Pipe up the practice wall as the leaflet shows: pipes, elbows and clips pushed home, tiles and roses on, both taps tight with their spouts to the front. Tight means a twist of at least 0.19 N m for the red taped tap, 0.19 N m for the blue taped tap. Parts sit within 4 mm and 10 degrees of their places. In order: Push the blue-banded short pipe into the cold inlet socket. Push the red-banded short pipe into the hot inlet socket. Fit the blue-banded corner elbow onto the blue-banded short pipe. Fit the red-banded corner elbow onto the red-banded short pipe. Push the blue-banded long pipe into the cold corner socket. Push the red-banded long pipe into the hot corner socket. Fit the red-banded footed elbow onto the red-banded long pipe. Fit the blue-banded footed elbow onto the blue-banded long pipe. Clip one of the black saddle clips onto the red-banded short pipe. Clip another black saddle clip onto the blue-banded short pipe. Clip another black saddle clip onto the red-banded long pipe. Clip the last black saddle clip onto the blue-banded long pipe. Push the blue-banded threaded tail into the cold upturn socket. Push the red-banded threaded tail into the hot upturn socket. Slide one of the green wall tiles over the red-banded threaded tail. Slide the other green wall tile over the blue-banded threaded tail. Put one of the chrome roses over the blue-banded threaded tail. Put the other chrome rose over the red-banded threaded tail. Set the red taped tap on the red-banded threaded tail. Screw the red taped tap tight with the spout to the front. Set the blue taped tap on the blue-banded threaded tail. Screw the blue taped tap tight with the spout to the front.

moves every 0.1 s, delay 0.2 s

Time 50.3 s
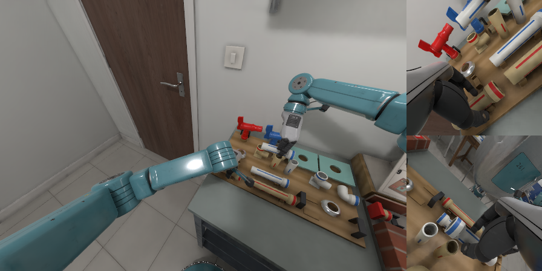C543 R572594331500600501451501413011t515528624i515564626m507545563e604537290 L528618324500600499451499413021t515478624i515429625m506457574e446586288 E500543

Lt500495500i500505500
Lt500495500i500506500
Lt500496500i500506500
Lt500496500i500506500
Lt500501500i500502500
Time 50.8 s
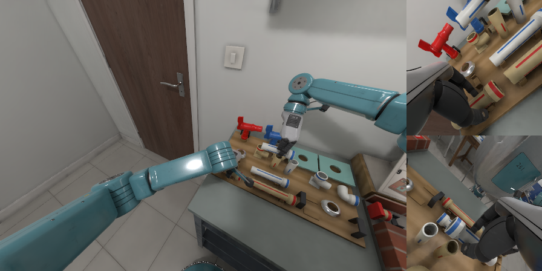C543 R572594331500600501451501413011t515528624i515564626m507545563e604537290 L528618324500600499451499413014t515474624i515433626m506457574e446586288 E500543

Lt500497499i501505498m500500499
Lt501492498i502509497m500500497
L500501499t501489498i502511497
Lm500500497
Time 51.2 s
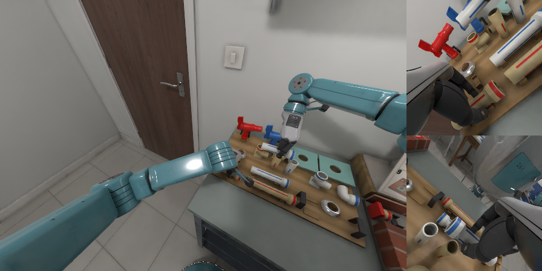C543 R572594331500600501451501413011t515528624i515564626m507545563e604537290 L528618324500600500451499413012t515473624i515435625m506456574e446586288 E500543

Lm500500497
Li501511497m500500497
Lm500500497
L500498500
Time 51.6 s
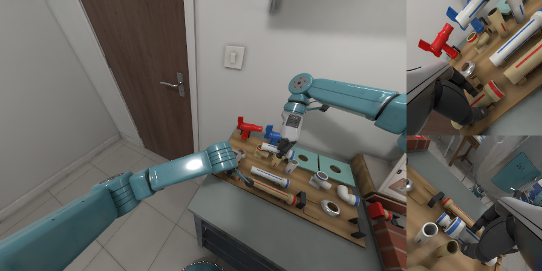C543 R572594331500600501451501413011t515528624i515564626m507545563e604537290 L528618324500600500451499413011t515471624i516435626m506456570e446586288 E500543

L500489500500499500500m500500497
L498479503500498500500
L492477513500491500500t501491497m500500497
L485479524500482500500
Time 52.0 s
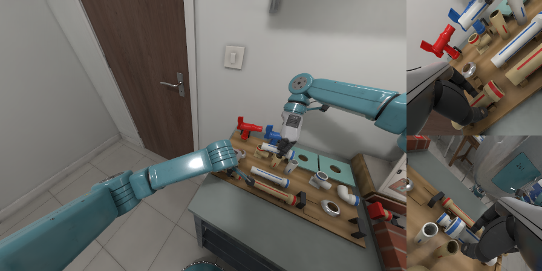C543 R572594331500600500451501413011t515528624i515564626m507545563e604537290 L528615324500600499452499412011t515472625i515435625m507456566e446586288 E500543

L478479536500472500500e506484510
L472475544500465500500m500499498e504471518
L469474548501462500500e502457523
L470474546501464500500e504451521
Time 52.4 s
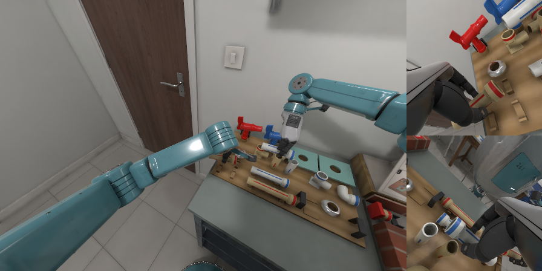C543 R572594331500600501451501413011t515528624i515564626m507545563e604537290 L521606336500600499481499402011t515472624i515436625m507456564e448581291 E500543

L476478537500471501500e505456515
L484484526500479500500e506466510
L491492514501489500500e503482505
hold
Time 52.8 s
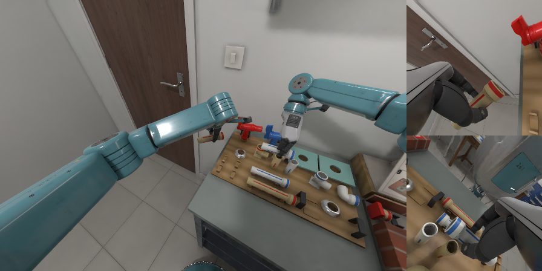C543 R572594331500600501451501413011t515528624i515564626m507545563e604536290 L509596353500600499528499404012t515472624i515436625m507455563e450562300 E500543

hold
hold
L500500500500500500500
hold
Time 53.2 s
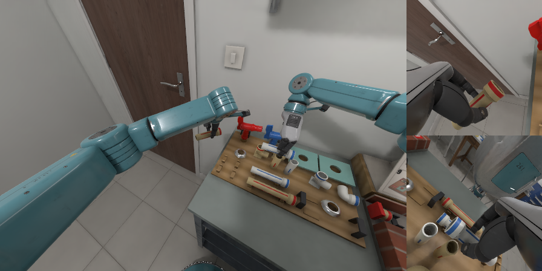C543 R572594331500600501451501413011t515528624i515564626m507545563e604537290 L508595355500600500534500406012t515472624i515436625m507455563e450557301 E500543

B500499497
B499496490
B499491480
B498486469
B498482459
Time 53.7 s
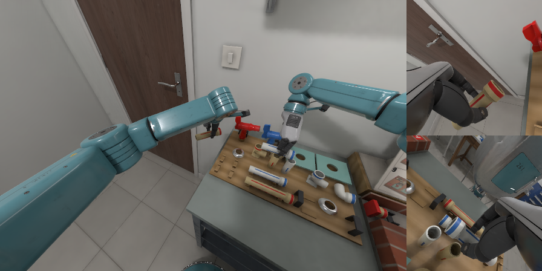C543 R572594331501600500451501413011t515528624i515564626m507545563e603537291 L508595355500600500534500406012t515472624i515436625m507455563e450558300 E500543

B497479451
B496476443
B496473436
B495471431
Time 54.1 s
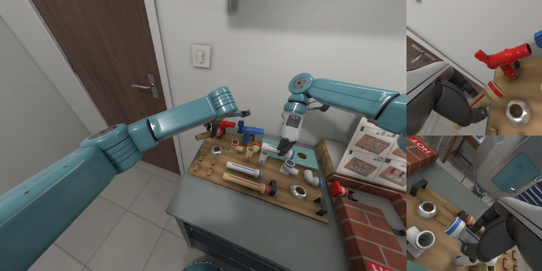C543 R572594331501600501451501413011t515528624i515564626m507545563e601537292 L508595355500600500534500406012t515472624i515436625m507455563e447557299 E500543

B495469427
B495468424
Rt502510498i502490497 B494468423
B494468424
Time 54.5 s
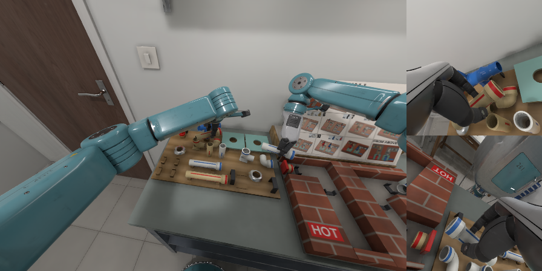C543 R572594331500600501451501413011t515528624i515564626m507545563e599537293 L508595355500600500534500406012t515472624i515436625m507455563e446557299 E500543

B495469426
B495470429
B495472434
B496475441
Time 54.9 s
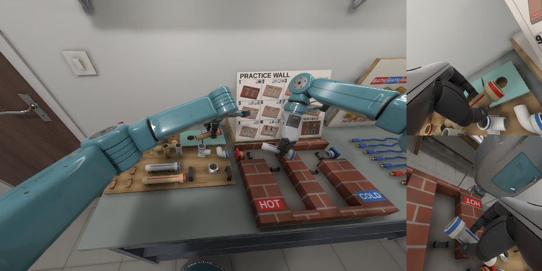C543 R572594331500600501451501413012t516527624i516564625m507545563e600537293 L508595355500600500534500406012t515472624i515436625m507455563e446557299 E500543

B497479448
B497482457
B498486466
B499490476
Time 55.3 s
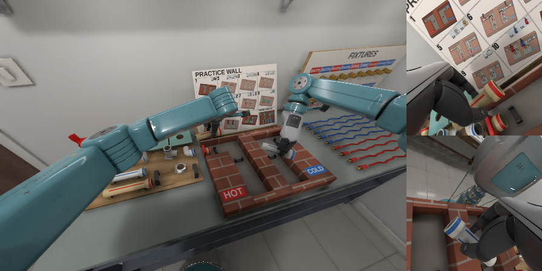C543 R572594331500600501451501413012t516527624i516564625m507545563e601537292 L508595355500600500534500406012t515472624i515436625m507455563e448557300 E500543

B500494486
hold
hold
hold
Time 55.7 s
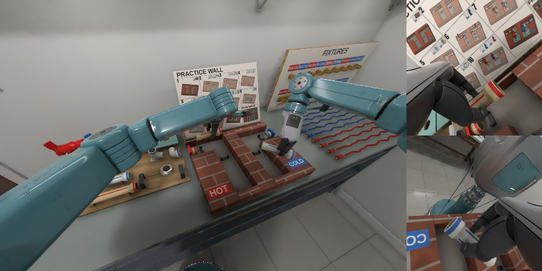C543 R572594331500600501451501413012t516527624i516564625m507545563e603537290 L508595355500600500534500406012t515472624i515436625m507455563e450557301 E500543

hold
hold
L502514503500501501500e502499500
L503528506e505497501
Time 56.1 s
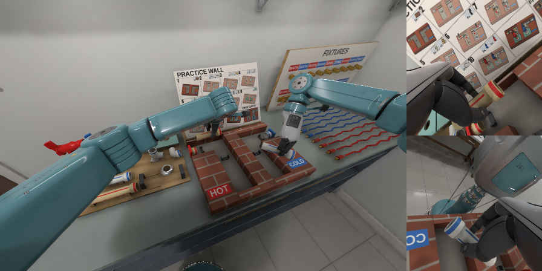C543 R572594331500600501451501413012t516527624i516564625m507545563e604537290 L508595355500600500534500406012t515472624i515436625m507455563e450558301 E500543

L503532507499501502500e506498500
L502526506e506499499
L502515503e503500499
hold
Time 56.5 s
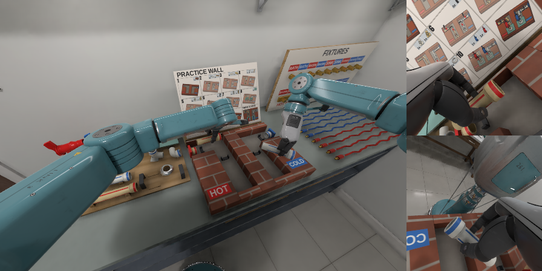C543 R572594331501600500451501413012t516527624i516564625m507545563e604536290 L509605358498600499533500406012t515472624i515436625m507455563e452557301 E500543

hold
hold
hold
hold
L499511500t501485496i503515495
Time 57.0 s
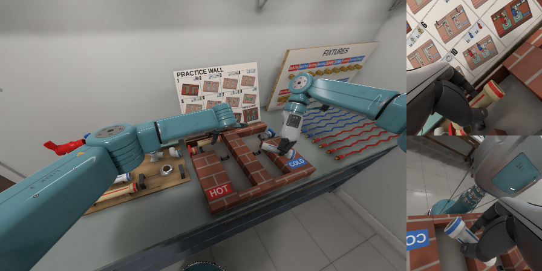C543 R572594331500600501451501413012t516527624i516564625m507545563e604537290 L509607358498600499533500406012t515472624i515436625m507455563e453557300 E500543

L498521500501501501500t501483495i503517494
L499523500t501482495i503518494
L500518501
L500512500t502482495
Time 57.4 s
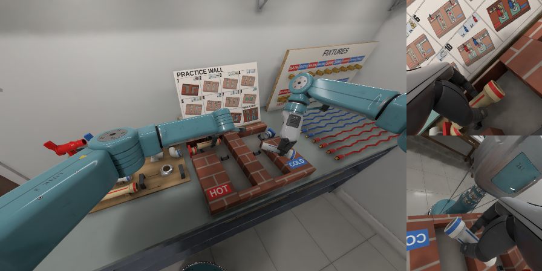C543 R572594331500600501451501413012t516527624i516564625m507545563e604536290 L508613358497600500532501405011t515472624i516436625m507455563e453559300 E500543

L499507499
L497503499
L495501499
L493500498
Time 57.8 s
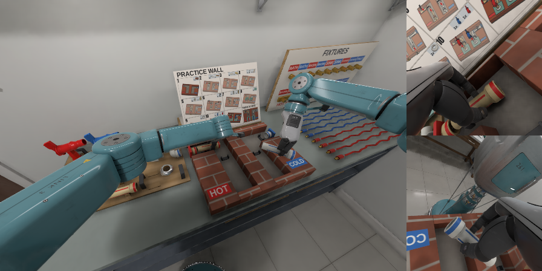C543 R572594331500600501451501413012t516527624i516564625m507545563e604537290 L508618358497600500532501405011t515472624i516436625m507455563e453562299 E500543

L491499496
L490500496
L490500497
L490500497
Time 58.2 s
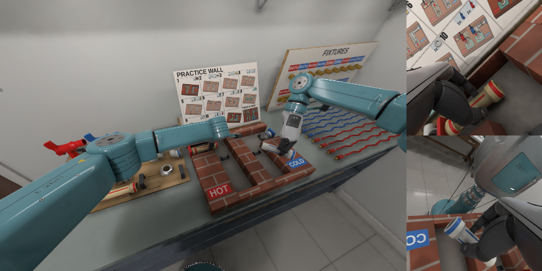C543 R572594331500600501451501413012t516527624i516564625m507545563e604537290 L505618357497600500532501405011t516472624i516436625m507455563e450563299 E500543

L491500497
L494500498
L497500499
L502500500
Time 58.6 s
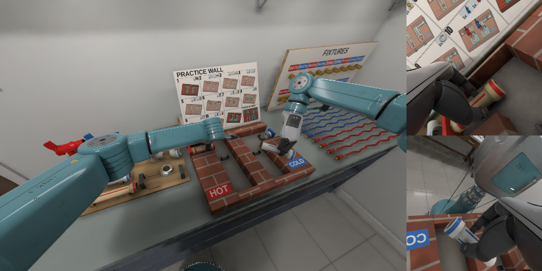C543 R572594331500600500451501413012t516527624i516564625m507545563e603536290 L502618356498600500532501405011t517472624i516436625m507455563e445563299 E500543

L506500502e509496500
Le508496501
L504500501
hold
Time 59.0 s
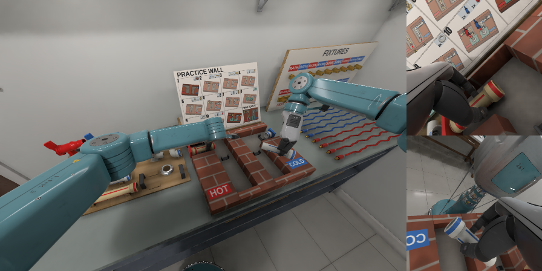C543 R572594331501600501451501413012t516527624i516564625m507545563e604537290 L503618356497600500532501405011t515472624i515436625m507455563e446563300 E500543

hold
L501500500500500499500t502487496i502513496
L499500500t501495499i501505499
Lt500501500i500499500
L500498500t500501500
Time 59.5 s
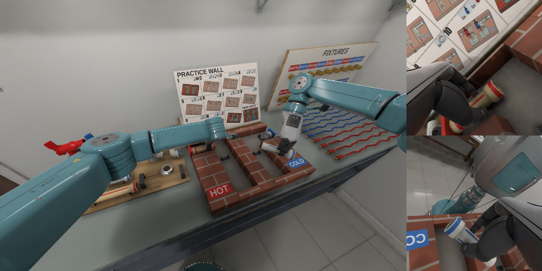C543 R572594331501600501451501413012t516527624i516564625m507545563e604537290 L503618356497600500533501405011t515472624i515436625m507455563e447563300 E500543

L500486500t500501500i500498500
L500474500t500502500i500498500
L500470500i500497500m500501502
L500475499m500501506
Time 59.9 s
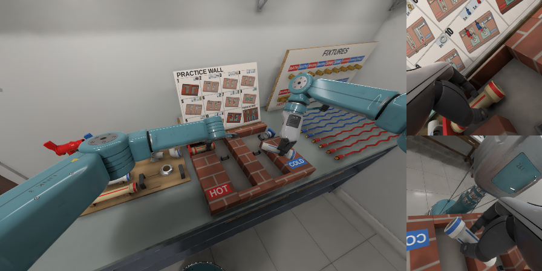C543 R572594331500600500451501413012t516527624i516564625m507545563e604537290 L502615356498600500532501405014t515474624i515434625m507455563e446562300 E500543

L500485500
Lm500500506
Lm500500505
Lm500500505
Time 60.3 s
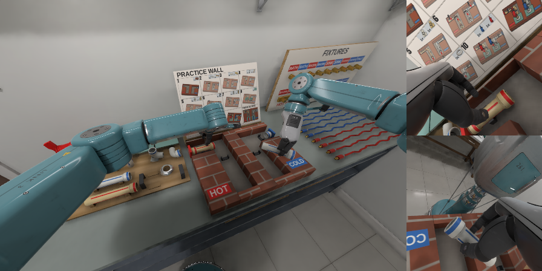C543 R572594331500600501451501413012t516527624i516564625m507545563e604537290 L502605356498600500532501405017t515475624i515431625m507456567e445557301 E500543

R500500501500502500500 Lm500500502
R498503509500515500500 Lm500500502
R496506518501529500500
R496508523501537500500
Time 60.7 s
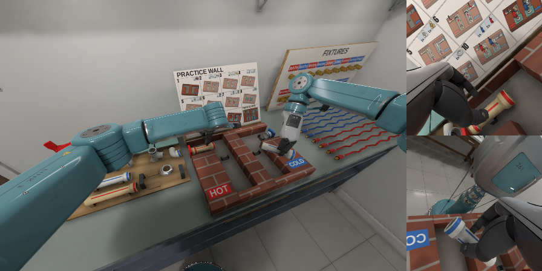C543 R572594331501600500451501413012t516527624i516564625m507545563e604537290 L502605356498600500532501405017t515475624i515431625m507457573e445557301 E500543

R496508525501540500500e507504494
R496508525501541501500e509501493
R496507525501541501500
R496508525501540500500
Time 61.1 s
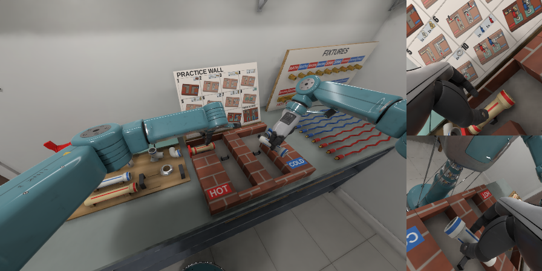C543 R570597340501600501415501447012t516527624i516564625m507545563e605539289 L502605356498600500532501405017t515475624i515431625m507457574e445557301 E500543

R495508525502540500500
R495508525502541500500e511497491
R495508524502541501500e509494493
R496508525502541500500e505491495
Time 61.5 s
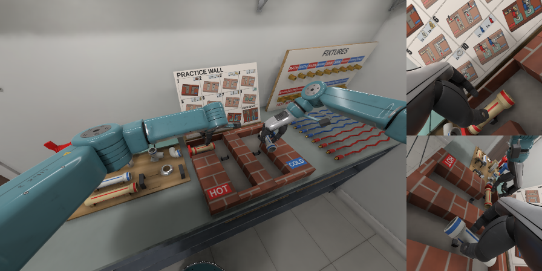C543 R568601351502600501400502504012t516527624i516564625m507545563e609540286 L502606356498600500532501405017t515475624i515431625m507457574e445557301 E500543

R495507525502540500500e500488499
R494507524502539500500e493483505
R495507523501538501500e485478510
R496506522502536501500e480480514
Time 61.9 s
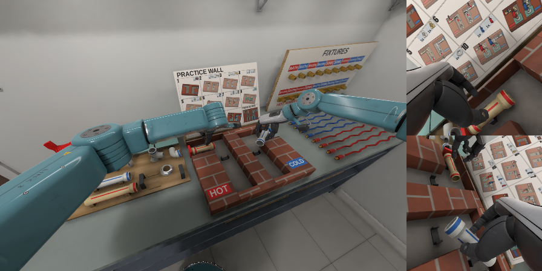C543 R567604362503600501420502560011t516527624i516563625m507545563e610537285 L502605356498600500532501405017t515475624i515431625m507457574e445557301 E500543

R496505520502532500500e482490512
R497504512501520500500
R499501505501508499500
hold
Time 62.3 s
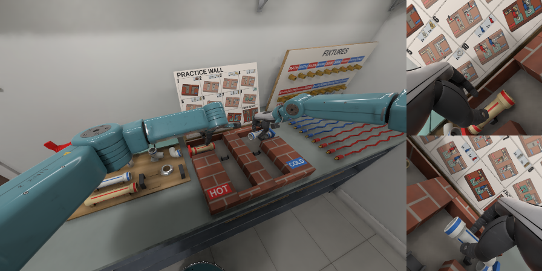C543 R565607371502600501460500592011t516527624i516563625m507545563e604530289 L502605356498600500532501405017t515475624i515431625m507457574e445557301 E500543

hold
R499511500500499499500
R499520500501499498500t501515496i501486496e499517504
R500523500501499498500t501518495i502484495e501521502
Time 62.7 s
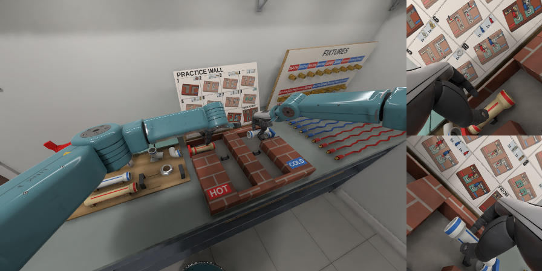C543 R565607372503600501467500594011t516527624i516563625m507545563e602529290 L502605356498600500532501405017t515475624i515431625m507457574e445557301 E500543

R501519500t502519494i503482494e502519500
R501512500e501513500
R501506501
R502502501
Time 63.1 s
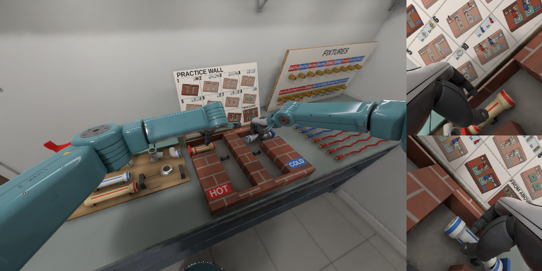C543 R564616372505600502466500594011t516528624i515563625m507545563e602537291 L502605356498600500532501405017t515475624i515431625m507457574e445557301 E500543

R504501501
R507500502
R509500503
R511500504
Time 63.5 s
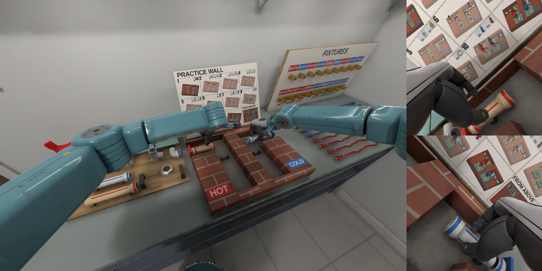C543 R565617373505600502466500594010t516529624i516564625m507545563e602539291 L502606356498600500532501405017t515475624i515431625m507457574e445557301 E500543

R511500504
R510500504
R509500503
R506500502
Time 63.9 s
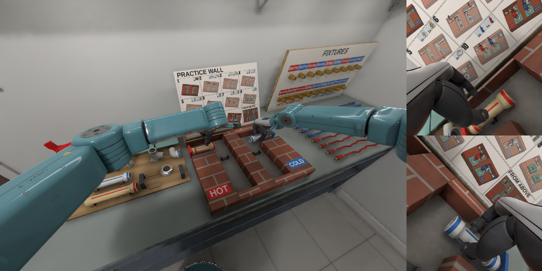C543 R570617374505600502466500594010t516529624i516563625m507545563e603540290 L502606356498600500532501405017t515475624i515431625m507457574e445557301 E500543

R504501501
R499501500t499519495
R494501498
hold
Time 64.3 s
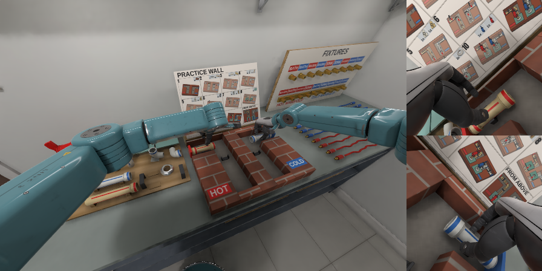C543 R571617375505600502465500594010t517528624i516563625m507545563e604541290 L503605356498600500532501405017t515475624i515431625m507457574e445557301 E500543

R496501499
hold
hold
R499501500t501510498i501490498
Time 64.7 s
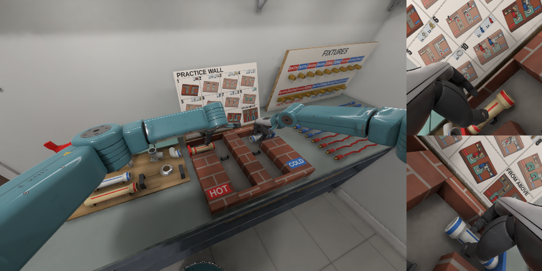C543 R570617374505600502466500594010t515529624i515564625m507545563e603540290 L502606356498600500532501405017t515475624i515431625m507457574e445557301 E500543

R500501500t501500500i501500500
R500501501t500499500i500501500
R500499501t500499500i500501500
R500487500t500498500i500502500
R500475500t500498500i500503500e504484497
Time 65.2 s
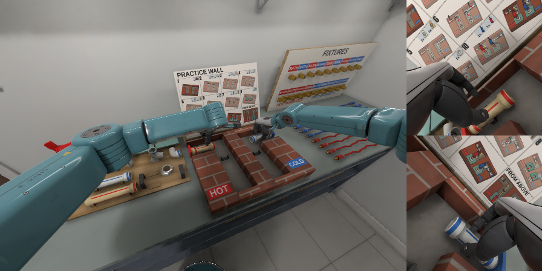C543 R571617374505600502466500594013t515527625i516565626m507545563e603540290 L502606356498600500532501405017t515475624i515431625m507457574e445557301 E500543

R500470500t500497500i500504500m500499502
R500474500t500499500m500499506
R500485500
Rm500500506
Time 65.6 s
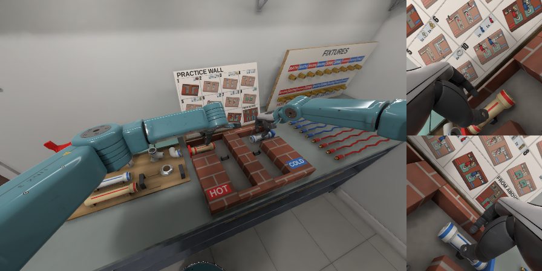C543 R571609374505600503466499594017t515525625i515568626m507545563e605535289 L502605356498600500532501405017t515475624i515431625m507457574e445557301 E500543

Rm500500503 L500500500
Rm500500502
Rm500500502
hold
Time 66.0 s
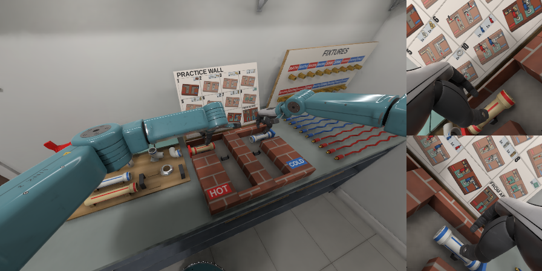C543 R571605374505600502466500594017t515524625i515570626m507544571e605534288 L502605356498600500532501405017t515475624i515431625m507457574e445557301 E500543

R491500497499500501500t500496500i499504500m500500502 L492498499
R476501493499500503500t500493500i499506500m500500502 L478496498e477495502
R459501490499500505500 L462493496e461496500
R446501486499501507500 L450490495e450497496
R439501484499501507500 L443489494e444497492
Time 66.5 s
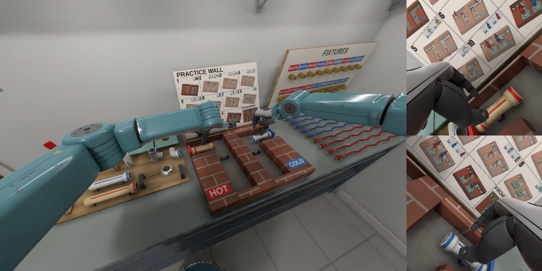C543 R564605372502600501466500594024t515520625i515574626m507543573e604533289 L496604355497600500532501405017t515475624i515431625m507457574e440557302 E500543

R438502483498501508500 L441489494e444495488
R438502483498501508500 L441489494e446494483
R438502483498501508500 L442488494500500499500e448493479
R438502483499501508500 L441489493e451492476
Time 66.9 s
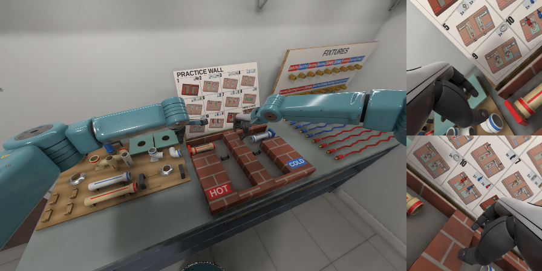C543 R538606366491600499467498594027t515518625i515576626m507543574e598531293 L472599353498600500532501405017t515475624i515431625m507457574e418555298 E500543

R438502483499500508500 L441489494
R438502484498500508500e469508512 L441488494
R438502483498501508500e467510511 L441489493499500500500
R438501483499501508500e467512509 L442489493
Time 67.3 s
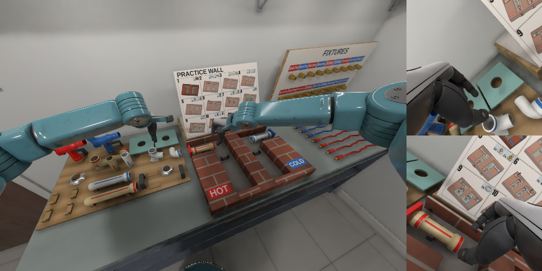C543 R511606358480598497468496595027t515518625i515576626m507543574e587533298 L447594350499600501532501405017t515475624i515431625m507457574e396552288 E500543

R440502484499501508500e464514508 L444489494
R448504486499501507500 L451490495
R461506489499500505500 L463493496
R477506494500500503500 L478496498
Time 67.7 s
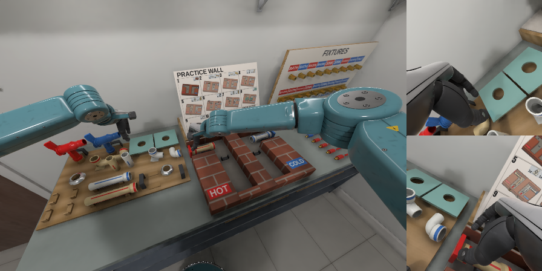C543 R484607351469595495470495595027t515518625i515576626m507543574e572538303 L423590347499600500532500405017t515475624i515431625m507457574e381548274 E500543

R490503498500500502500 L491498500
hold
L500500500
hold
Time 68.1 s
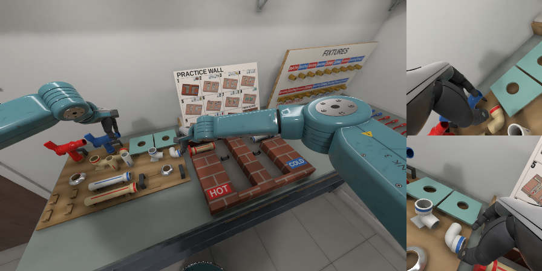C543 R476609349466594495470495595027t515518625i515576626m507543574e565543303 L415588347499600500532500405017t515475624i515431625m507457574e376547267 E500543

R498506499 L500500500500500499500
R495516499
R493522499501499499500
R493522500
R494516499e491509499
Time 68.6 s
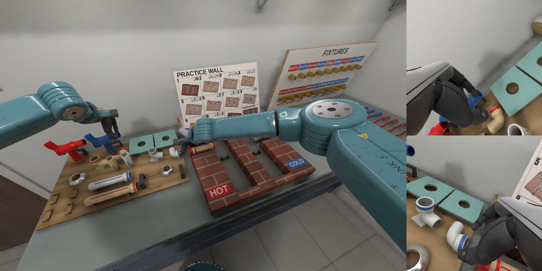C543 R475612349465594494470495595027t515518625i515576626m507543574e564545303 L415588347500600500532500405017t515475624i515431625m507457574e376547267 E500543

R497508499
hold
hold
Rt500508500i500492500
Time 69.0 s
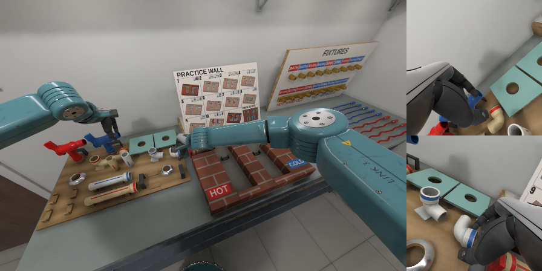C543 R472619348466594495469494595027t515518625i515576626m507543574e560549303 L415588347500600500532500405017t515475624i515431625m507457574e376547267 E500543

hold
Ri500492500
Ri500494499
Rt501504499i501493498
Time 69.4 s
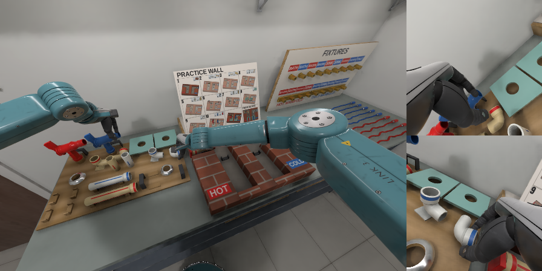C543 R472619348466594495469494595018t515523625i515570626m507543574e560549303 L415588347500600500532500405017t515475624i515431625m507457574e376547267 E500543

Rt501509498i502490498m500500498
Rt501513497i502489497m500500497
Rm500500497
Rm500500497
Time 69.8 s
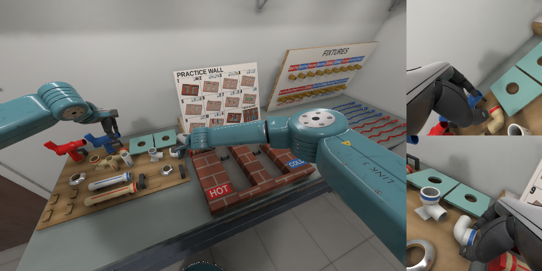C543 R472619348466594495469494595017t515523625i515568626m507544573e560549303 L415588347500600500532500405017t515475624i515431625m507457574e376547267 E500543

Rt501511497i501489497m500500497
Rm500500497
hold
Rt501511498m500500497
